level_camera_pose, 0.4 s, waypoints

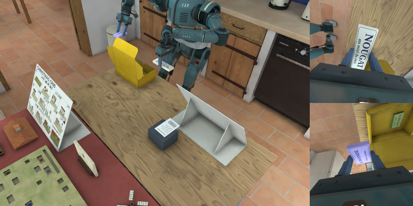R -231 764 1497, -30 90 -30, 71 0 -71, 53. L 54 823 1215, -8 100 0, -70 -6 -71, 44. Base. Camera 1816, 0 69 72, 100 0 0
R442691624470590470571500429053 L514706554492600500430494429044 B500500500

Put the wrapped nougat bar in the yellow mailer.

R453710607470590469571499429043 L511716555492600499430494429034
